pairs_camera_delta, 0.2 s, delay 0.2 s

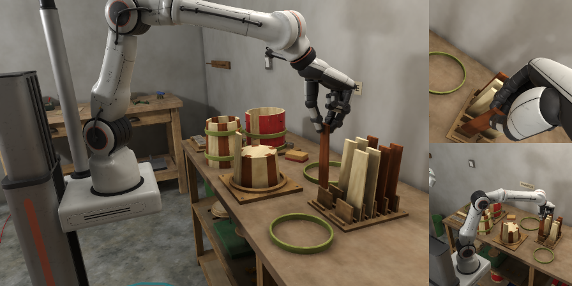R 308 -50 874, 7 95 29, 96 -14 22, 4, tips 22 54 177, 33 80 178, 9 78 179, -14 58 83, -30 58 75. Base. Camera 494, -8 -95 -30

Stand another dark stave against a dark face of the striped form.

position x=-13 y=-8 z=+28 rotation rx=+0.9 ry=+8.0 rz=+2.8 grip=-4 thumb thumb_x=+1 thumb_y=+15 thumb_z=-5 index index_x=-1 index_y=-7 index_z=-3 middle middle_x=-1 middle_y=-8 middle_z=-4 ring ring_x=-1 ring_y=+3 ring_z=-4 little little_x=+0 little_y=+2 little_z=-3
